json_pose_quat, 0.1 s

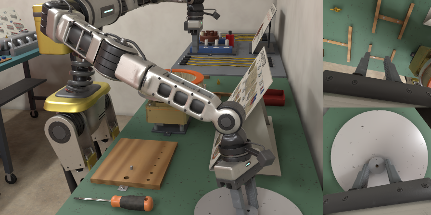R 593 -482 34, 23 -13 -97, -49 -87 0, 38. L 355 325 213, 0 0 -100, 2 -100 0, 34. Base. Camera 586 -1163 529, -24 90 -36, 97 24 -4
{"right": {"position": [0.593, -0.482, 0.034], "rotation": [0.033, 0.959, -0.250, 0.127], "gripper": 0.038}, "left": {"position": [0.355, 0.325, 0.213], "rotation": [0.000, -1.000, -0.008, -0.002], "gripper": 0.034}, "base": [0.000, 0.000, 0.000]}

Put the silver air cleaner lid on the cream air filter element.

{"right": {"position": [0.593, -0.482, 0.040], "gripper": 0.022}}
